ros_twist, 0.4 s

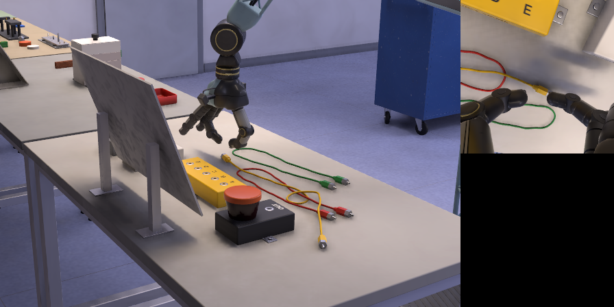R 776 176 54, 2 -2 -100, 63 -78 3, 28, tips 0 -27 158, 30 125 157, 0 25 160, -30 122 159. Camera 1030 1958 647, -14 -94 -33, -99 15 0

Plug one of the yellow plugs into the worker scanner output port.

twist: {linear: {x: -0.004, y: 0.008, z: -0.064}, angular: {x: 0.00, y: 0.00, z: 0.02}}
gripper: {position: 0.028}
thumb: {thumb_x: 0.000, thumb_y: 0.000, thumb_z: 0.000}
index: {index_x: 0.000, index_y: 0.000, index_z: 0.000}
middle: {middle_x: 0.000, middle_y: 0.000, middle_z: 0.000}
ring: {ring_x: 0.000, ring_y: 0.000, ring_z: 0.000}
